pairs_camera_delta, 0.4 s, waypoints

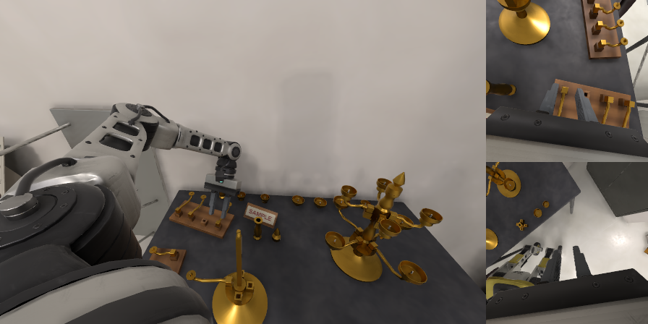R 418 223 2, 9 73 68, 88 26 -40, 24. L -84 167 618, -19 98 5, -93 -19 30, 33. Base. Head 48 33. Camera 559, 0 -84 -54

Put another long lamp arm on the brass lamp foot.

R: position x=+0 y=+0 z=+0 | L: position x=+2 y=+31 z=+20 | base forward=+0 left=+0 turn_left=+0.0
